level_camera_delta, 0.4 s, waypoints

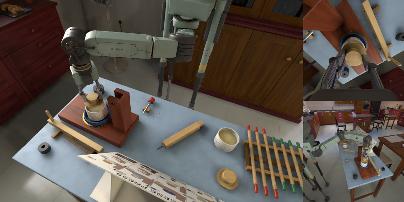R -231 546 511, 0 100 0, -88 0 -48, 47. Base. Camera 1518, 2 75 67, 100 -3 0

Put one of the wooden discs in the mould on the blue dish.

R501504498500500500492
